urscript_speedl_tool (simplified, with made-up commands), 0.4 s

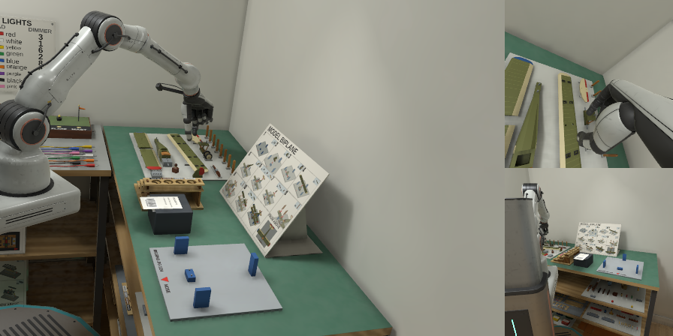R -134 697 1971, 11 99 -4, 21 1 98, 27, tips 21 33 177, 21 101 178, 9 62 105, -14 57 94, -31 55 84. Base. Camera 793, 6 38 92, 99 -16 0

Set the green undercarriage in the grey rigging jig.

speedl(in_tool([-0.049, 0.069, 0.006, -0.09, -0.10, -0.70]), a=5)
rq_move(204)
set_thumb([0.000, 0.000, 0.000])
set_index([0.000, 0.000, 0.000])
set_middle([0.000, 0.000, 0.000])
set_ring([0.000, 0.000, 0.000])
set_little([0.000, 0.000, 0.000])
set_base([0.000, 0.000, 0.000])
